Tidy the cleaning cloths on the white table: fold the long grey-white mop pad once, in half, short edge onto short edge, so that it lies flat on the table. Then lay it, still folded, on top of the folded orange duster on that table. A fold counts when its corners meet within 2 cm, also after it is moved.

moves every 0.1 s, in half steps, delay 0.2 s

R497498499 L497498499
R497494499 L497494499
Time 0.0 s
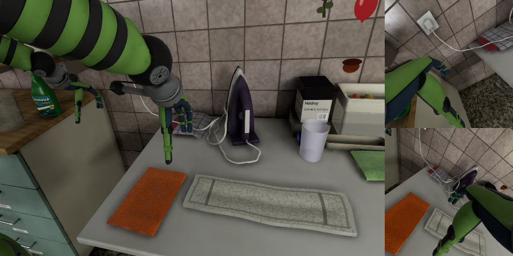C530 R485578369500600500526500597118t515472641i523610644m506610644e430476278 L388593460500600500474500403118t515527641i523390644m506390644e318487382

R497486499e500488500 L497486499e500490500
R497474499e500476500 L497474499e500476500
R497460499e501460502 L497460499e502460499
R497448499e500450500 L499448498e500452500
R497436499e497446497 L499436498e496444500
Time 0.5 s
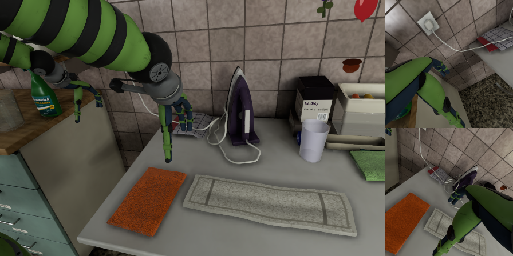C530 R485575369500600500526500597118t515472641i523610644m506610644e430473278 L388590460500600500474500403118t515527641i523390644m506390644e318484382

R497432499e497446497 L497434499e496444500
R497436499e497446497 L497438499e496444500
R497440499e500446500 L497442499e498446501
R497444499e500446500 L497444499e500446500
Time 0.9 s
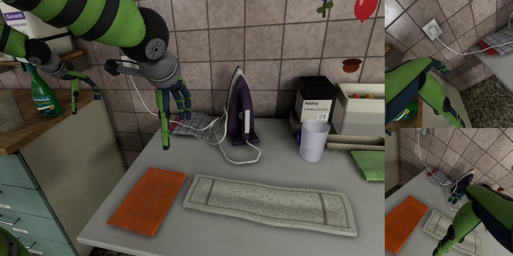C530 R485565369500600500526500597118t515472641i523610644m506610644e430465277 L388580460500600500474500403118t515527641i523390644m506390644e317475382

R497446499e501446502 L497446499e500446500
R497444497e500446500 L497446499e500446500
R497442497e500446500 L497444499e500446500
R497444499e500446500 L497446499e500446500
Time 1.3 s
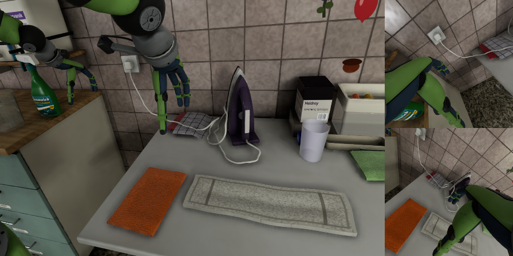C530 R485556369500600500526500597118t515472641i523610644m506610644e430456277 L388571460500600500474500403118t515527641i523390644m506390644e317466382

R497444499e501446502 L497444497e500446500
R497446499e501446502 L499444498e500446500
R497444499e501446502 L499444498e500446500
R497446499e501446502 L497446499e503446501
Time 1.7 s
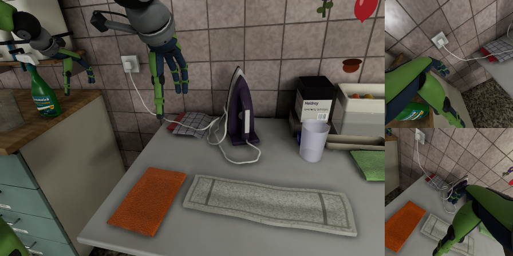C530 R485547369500600500526500597118t515472641i523610644m506610644e430447277 L388563460500600500474500403118t515527641i523390644m506390644e317457382

R497446499e501446502 L497446499e502446499
R497444499e500446500 L497446499e500446500
R497446497e500446500 L497446497e500446500
R497446497e503446501 L497448497e501446502
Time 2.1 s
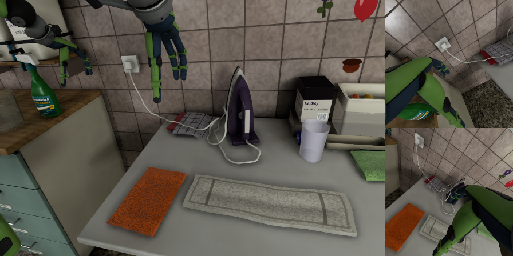C530 R485539369500600500526500597118t515472641i523610644m506610644e430438277 L388554460500600500474500403118t515527641i523390644m506390644e317448382

R497452497e504444505 L497452499e505448502
R497462499e507452506 L497464499e507456502
L497478499
hold
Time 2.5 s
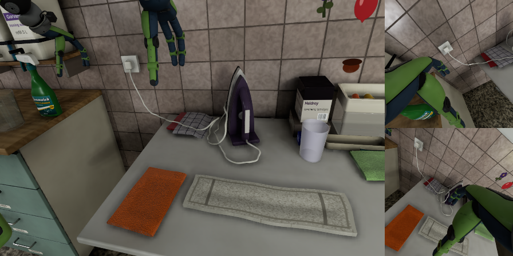C530 R485530369500600500526500597118t515472641i523610644m506610644e430429278 L388545460500600500474500403118t515527641i523390644m506390644e318439382

hold
hold
hold
Re494496507
R497496499e489492515
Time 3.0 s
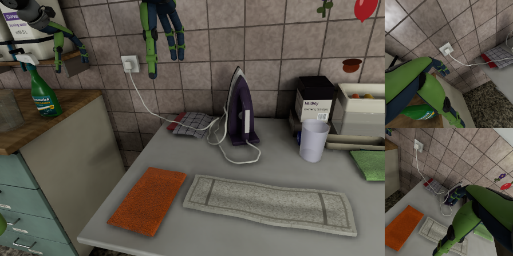C530 R485529369500600500526500597118t515472641i523610644m506610644e430427278 L388544460500600500474500403118t515527641i523390644m506390644e318438382

Re486490518
Re486490520
Re486490520
hold
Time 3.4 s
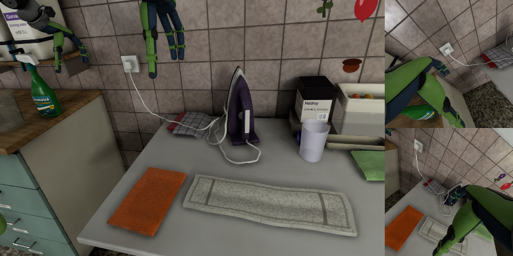C530 R485529369500600500526500597118t515472641i523610644m506610644e428426280 L388544460500600500474500403118t515527641i523390644m506390644e318438382

Re486492518
Re486492520
hold
Re486492520
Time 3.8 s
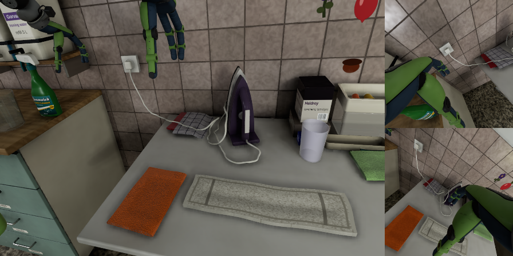C530 R485529369500600500526500597118t515472641i523610644m506610644e426425283 L388544460500600500474500403118t515527641i523390644m506390644e318438382

hold
Re485492523
Re485492521
hold
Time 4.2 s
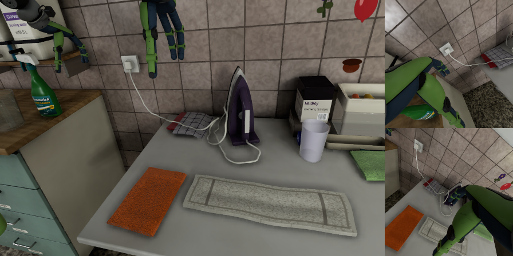C530 R485529369500600500526500597118t515472641i523610644m506610644e424424286 L388544460500600500474500403118t515527641i523390644m506390644e318438382

Re486494520
Re487494522
Re486492525
Re487494522
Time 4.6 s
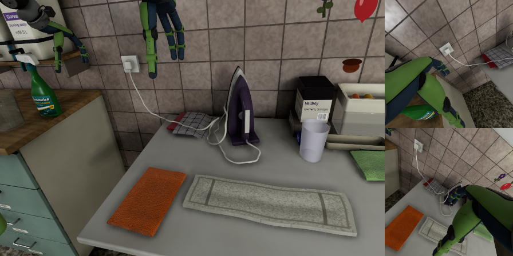C530 R485529369500600500526500597118t515472641i523610644m506610644e422423290 L388544460500600500474500403118t515527641i523390644m506390644e318438382

Re487494522
R498514501500508500500t500505502i500495500m500494500
R500542506502522499500t500511502i500489500m500489500
R501570513502536499500t500511502i500488500m500488500
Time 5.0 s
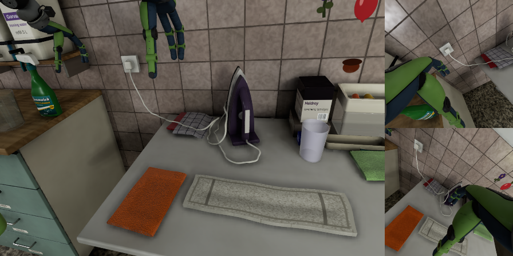C530 R485529369500600500526500597118t515472641i523610644m506610644e420422293 L388544460500600500474500403118t515527641i523390644m506390644e318438382

R504584516502544499500t500509503i500488500m500488500
R502586516502546499500t500509501i500488500m500488500
R502582516501544497500t500509500i500488500m500488500
R501578515501542497500t500505498i500495500m500495500
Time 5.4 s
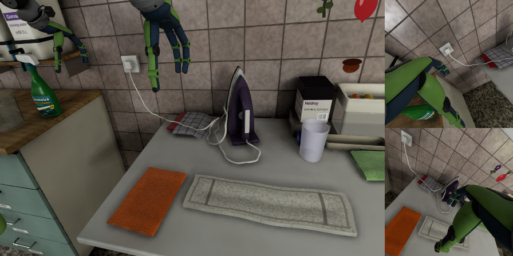C530 R486540371500600501544500590096t515484644i523595644m506595644e427423296 L388544460500600500474500403118t515527641i523390644m506390644e318438382

R503580514501544497500t500503499i500495500m500495500
R503584514500546500500t500502497i500496500m500496500
R504588516500546500500t500507499e615554520
R502590516499546498500t500501501i500497500
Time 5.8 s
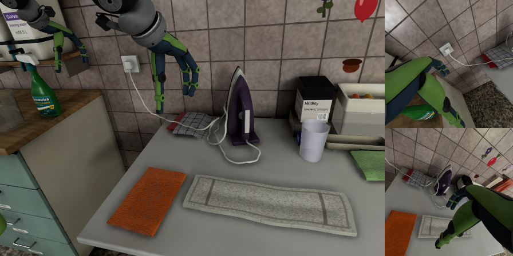C530 R487554374501600501565498576081t515490644i523586644m506586644e440428300 L388544460500600500474500403118t515527641i523390644m506390644e318438382

R504590516501546497500t500514504i499489499m500494499
R502588516501548497500t500504501i500501500m500500499
R503588518501548497500t500498498i500503500m500501500
R503590518501548497500t500495498e610604552
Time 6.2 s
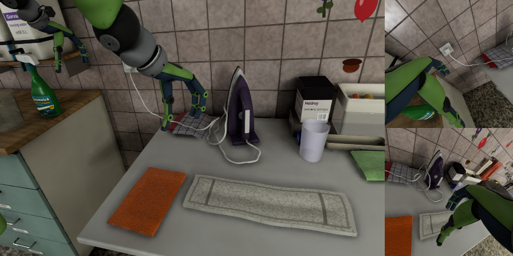C530 R488569377501600501583499556065t515499646i523578643m506581643e460439304 L388544460500600500474500403118t515527641i523390644m506390644e318438382

R503590518499546498500t500503500i500498499m500499500e601610557
R503590518499546498500t500503500i500501500m500501500e590612562
R505590518499546498500t500502500i500501500e577612567
R505590518499548498500e565612569
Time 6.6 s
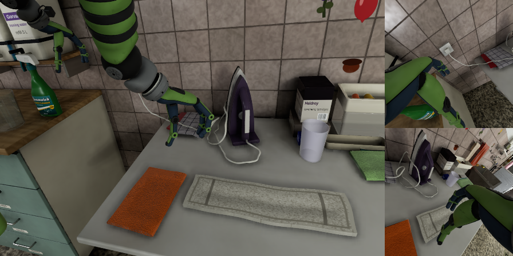C530 R489584380502600501595498531069t515498645i523582643m506582643e477456313 L388544460500600500474500403118t515527641i523390644m506390644e318438382

R504590516499548498500e554612569
R502590516501548497500e546612568
R502590516501548497500e537610567
R504592516499546498500e529610564
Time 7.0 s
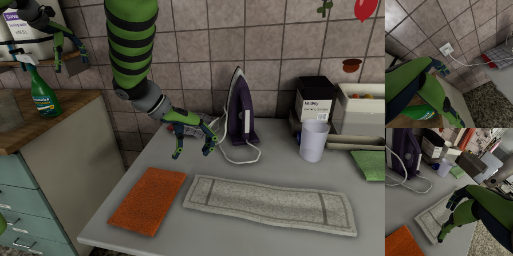C530 R490599383502600500600498504069t515499645i523583644m506584643e487474324 L388544460500600500474500403118t515527641i523390644m506390644e318438382

R504592516499542498500e522608558
R502592512499534498500e516602552
R501582508499522498500e513588538
R500572504499512498500
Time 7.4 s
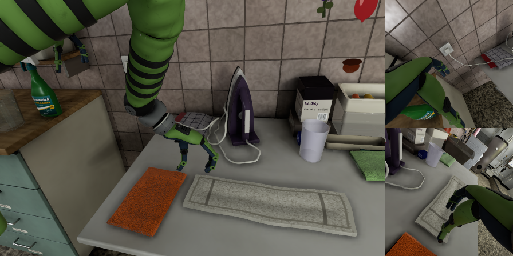C530 R491617386503600499597497476069t515499645i523583644m506584643e491492334 L388544460500600500474500403118t515527641i523390644m506390644e318438382

R498562501
R497554499
R497536499
R500518500502500499500
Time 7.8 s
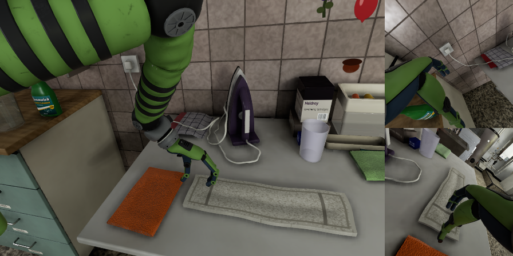C530 R491627387503600499596496471069t515499645i523583644m506584643e492502338 L388544460500600500474500403118t515527641i523390644m506390644e318438382

hold
R497498499
hold
hold
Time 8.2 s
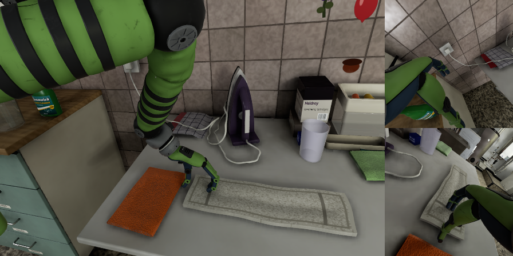C530 R492631387504600499596496471069t515499645i523583644m506584643e492504339 L388544460500600500474500403118t515527641i523390644m506390644e318438382

R499500498
R499502496
R500508496
R499510496
R499512498
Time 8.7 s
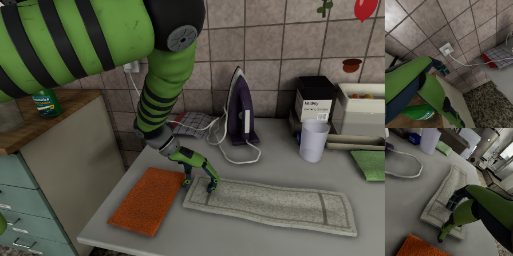C530 R492632387504600499596496471069t515499645i523583644m506584643e492505339 L388544460500600500474500403118t515527641i523390644m506390644e318438382

R497512499
R499512498
R497512499
R497498499m500500501
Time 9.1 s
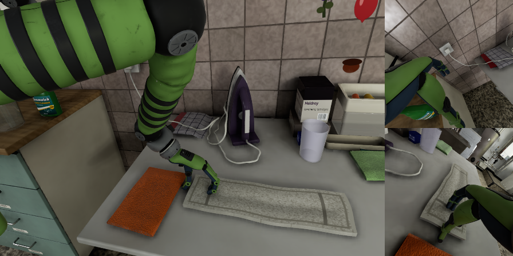C530 R492634387504600499596496471069t515499645i523583644m506584643e492507339 L388544460500600500474500403118t515527641i523390644m506390644e318438382

R497496499t500499500
Rt500498500
Ri501500501
hold
